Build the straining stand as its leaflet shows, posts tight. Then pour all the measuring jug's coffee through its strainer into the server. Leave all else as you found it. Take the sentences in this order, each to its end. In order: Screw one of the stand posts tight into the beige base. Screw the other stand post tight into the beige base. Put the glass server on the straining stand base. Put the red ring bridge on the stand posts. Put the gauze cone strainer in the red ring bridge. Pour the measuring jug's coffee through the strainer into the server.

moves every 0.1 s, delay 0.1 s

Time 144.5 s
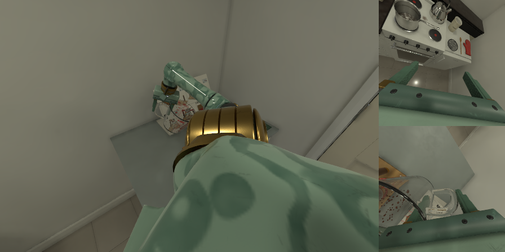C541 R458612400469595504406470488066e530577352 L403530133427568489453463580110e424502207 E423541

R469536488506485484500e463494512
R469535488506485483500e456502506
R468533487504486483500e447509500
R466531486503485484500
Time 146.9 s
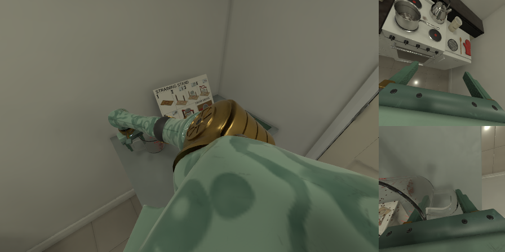C541 R424656386514598511421518442066e476584342 L403530133427568489453463580110e424502207 E423541

hold
hold
hold
hold
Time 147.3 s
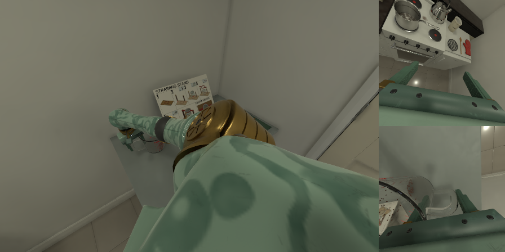C541 R424656386514598511421517442066e477584343 L403530133427568489453463580110e423502207 E423541

R500500500500500499526
hold
hold
hold
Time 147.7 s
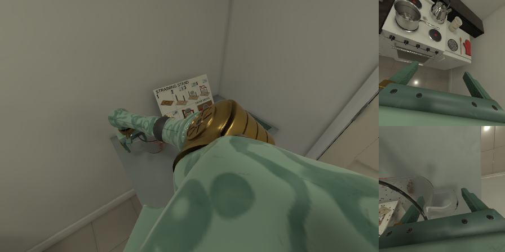C541 R424656386515598511421518442092e476584342 L403530133427568489453463580110e424502207 E423541

R501495500500501500500
R500485500
R499473501500501500500
R498464502
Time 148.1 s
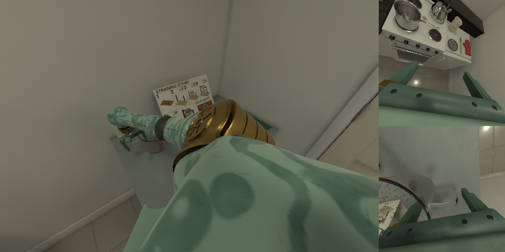C541 R424652386515598511420518442092e477584343 L403530133427568489453463580110e424503207 E423541

R493459504501500502500
R485459508505499506500
R477462513510498511500
R469465517513497514500
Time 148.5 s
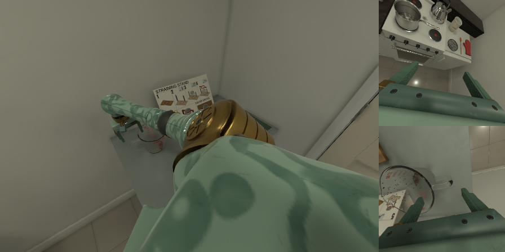C541 R420636388509598516420516443092e479581346 L403530133427568489453463580110e424503207 E423541

R469471517512497514500
R476480513509497511500
R486489508506498507500
R494495503
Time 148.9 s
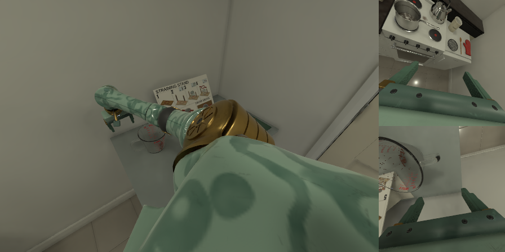C541 R409626394491595530420511441092e480579348 L403530133427568489453463580110e424503207 E423541

hold
hold
hold
R501499500
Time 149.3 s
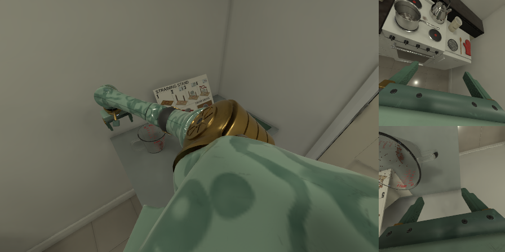C541 R408625394489594531420510441092e480579348 L403530133427568489453463580110e424502207 E423541

R501499499
R500502490502505497500
R499505479505510494500
R498507467508516491500
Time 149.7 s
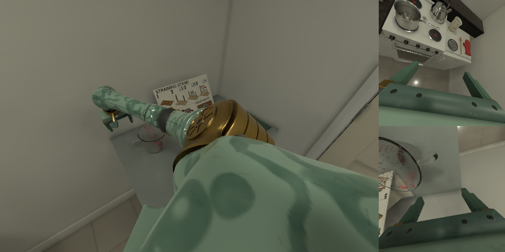C541 R408626392493594533418513445092e479579348 L403530133427568489453463580110e423502207 E423541

R498509459509520489500
R498508455510521488500
R498508454510522487500
R498508457509521487500
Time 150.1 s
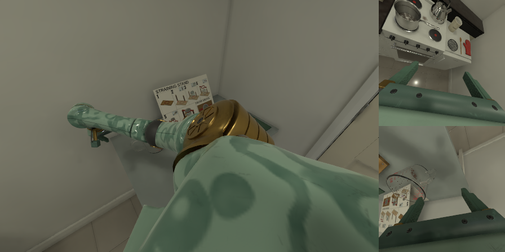C541 R407629376517588545409532472092e470585338 L403530133427568489453463580110e424503207 E423541

R498507461508518489500
R499504470507513492500
R500502482504508495500
R501500492
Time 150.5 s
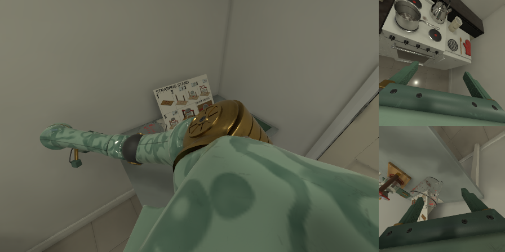C541 R406631362539578549411545498092e457586323 L403530133427568489453463580110e424503207 E423541

R501500498500501499500
hold
hold
hold
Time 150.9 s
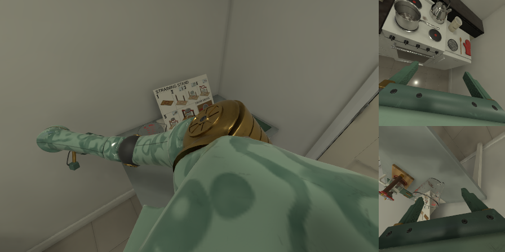C541 R406631361541578548412547500092e455585321 L403530133427568489453463580110e424503207 E423541

hold
hold
R501501501
hold
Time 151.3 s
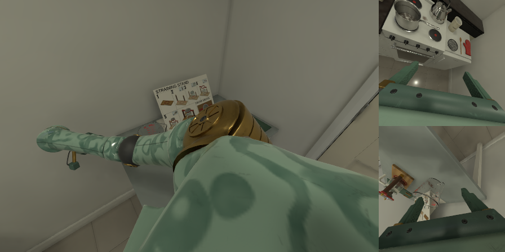C541 R406631361541578548412547500092e455585321 L403530133427568489453463580110e424502207 E423541

hold
hold
hold
hold
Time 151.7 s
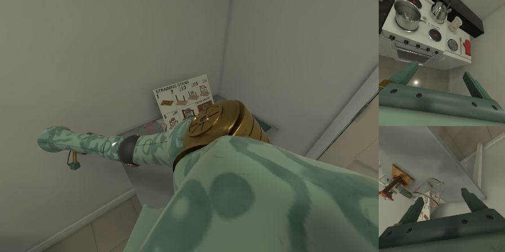C541 R406631361541578548412547500092e455585321 L403530133427568489453463580110e424502207 E423541

hold
hold
hold
hold
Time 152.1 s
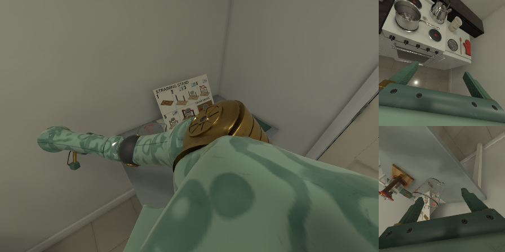C541 R406631361541578548412547500092e455585321 L403530133427568489453463580110e424502207 E423541

hold
hold
hold
hold
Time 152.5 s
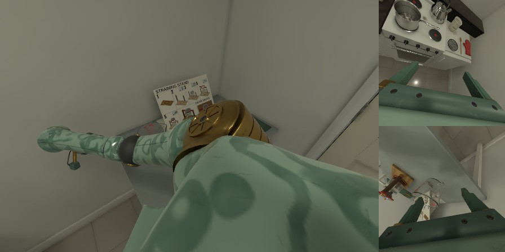C541 R406631361541578548412547500092e455585321 L403530133427568489453463580110e424502207 E423541

hold
hold
hold
hold
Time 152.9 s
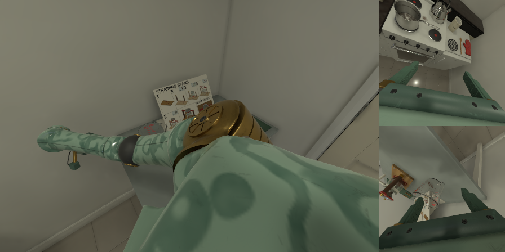C541 R406631361541578548412547500092e455585321 L403530133427568489453463580110e424502207 E423541

done
